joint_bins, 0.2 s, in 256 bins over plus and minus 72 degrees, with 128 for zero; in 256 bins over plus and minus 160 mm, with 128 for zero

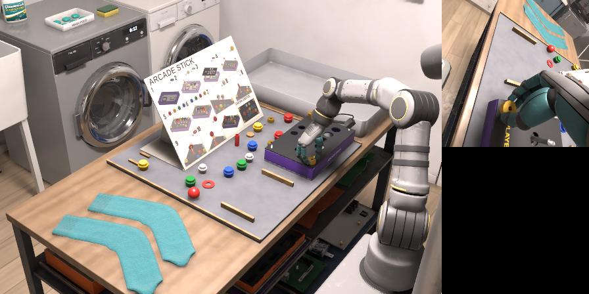R joints 69 26 38 94 10 67 -98, 410 -202 82, -10 -19 -98, 49 85 -21, 18, tips 12 23 104, 17 54 105, 3 53 105. Torso joints 500. Base. Camera -213 1033 1023, 51 -66 -55, -79 -62 1

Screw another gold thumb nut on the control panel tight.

125 116 122 141 135 108 162 8 128 128 128 128 128 128 128 128 128 128 128 128 128
